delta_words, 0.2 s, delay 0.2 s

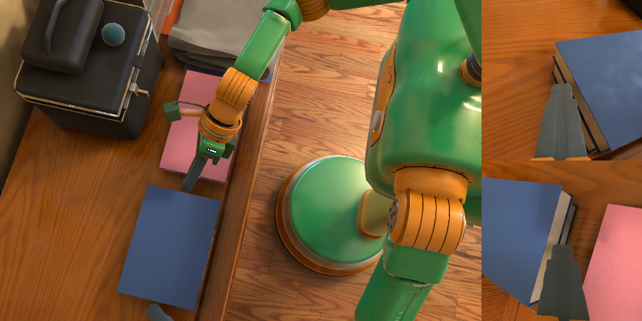R -96 829 180, -40 77 -50, 0 55 84, 0. L -147 828 -50, -63 54 55, 52 -24 82, 0. Camera 879, 0 96 26, 100 0 0

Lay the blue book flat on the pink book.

R right 1 down 2 tipaway 0 L right 1 down 2 tipaway 0 open 1
